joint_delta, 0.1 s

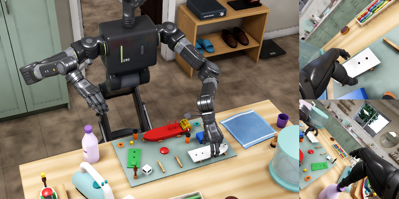R joints 78 74 -45 110 88 -64 10, 492 -312 302, 31 15 -94, 85 41 34, 96, tips 15 -12 123, 21 106 124, 4 106 125, -13 107 122, -28 104 102. L joints 71 24 -61 66 41 -69 38, 674 164 43, 0 0 -100, -100 0 0, 78, tips 15 0 124, 24 -94 125, 6 -93 126, -10 -40 66, -21 -39 59. Torso joints 280. Base. Camera 1788 -595 1429, -71 29 -64, 37 93 1

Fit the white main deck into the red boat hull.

Rt500500500i500500500m500500500r500500500l500500500 L491498500494497511500496t500497500i500503500m500501500r500501500l501500499 B500500500
